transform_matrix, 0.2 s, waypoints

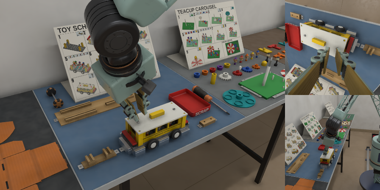R 556 -546 135, -35 -31 -88, 92 6 -39, 20. Base. Camera 860 -19 579, -44 -72 -54, -86 51 2
matrix: -0.177 0.921 -0.348 0.556 0.947 0.063 -0.314 -0.546 -0.267 -0.385 -0.883 0.135; gripper: 0.020
base: 0.000 0.000 0.000

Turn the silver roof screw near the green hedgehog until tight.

matrix: -0.290 0.932 -0.218 0.553 0.948 0.249 -0.197 -0.548 -0.129 -0.264 -0.956 0.134
